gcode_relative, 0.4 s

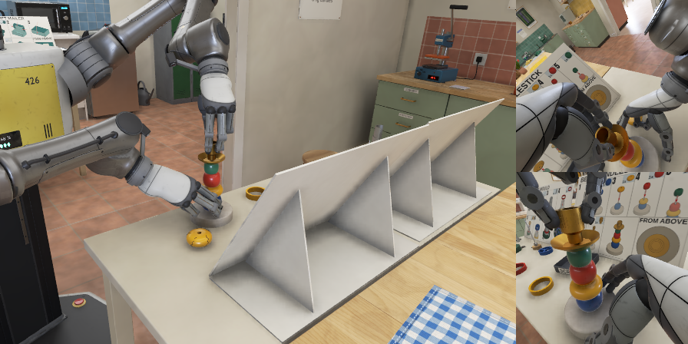R 557 128 41, 2 65 -76, 100 0 3, 77, tips 11 4 134, 26 98 136, 7 97 135, -11 44 71. L 572 153 181, -1 -1 -100, -77 64 0, 19, tips 15 -30 134, 27 -65 136, 6 -66 136, -11 -47 60. Base. Camera 1055 -493 473, -45 80 -40, 86 51 5

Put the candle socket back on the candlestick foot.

T1 G91 G1 X0.1 Y0.4 Z0.6 A0.0 B0.0 C0.0 S79.9
T1 M100 (middle) -0.1 0.9 0.7
T2 G91 G1 X-0.8 Y-0.2 Z-0.7 A-0.1 B0.1 C-35.9 S4.5
